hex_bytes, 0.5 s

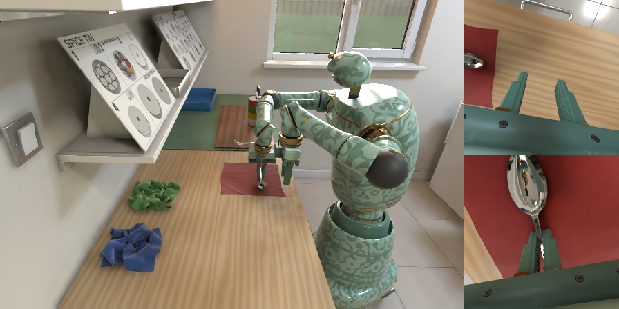R 133 662 1053, 0 100 0, -100 0 2, 6. L 184 512 812, 0 100 0, -1 0 -100, 40. Base. Camera 676, 1 47 88, 100 -2 0

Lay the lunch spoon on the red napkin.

8017FB7FC8038057E2D0A800800800800800800A20800800800
